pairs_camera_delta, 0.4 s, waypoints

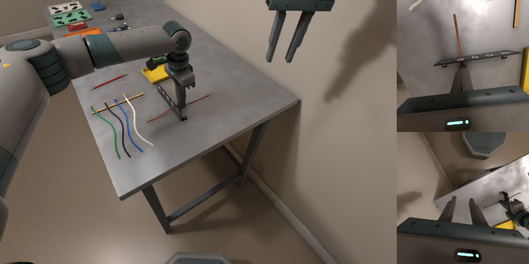R 214 -201 531, 0 62 78, -100 -3 2, 40. L -64 -106 769, 0 62 79, -54 -66 52, 0. Camera 555, 0 -62 -79

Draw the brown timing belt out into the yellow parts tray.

R: position x=+1 y=+0 z=+0 | L: position x=+43 y=-24 z=+14 grip=+1
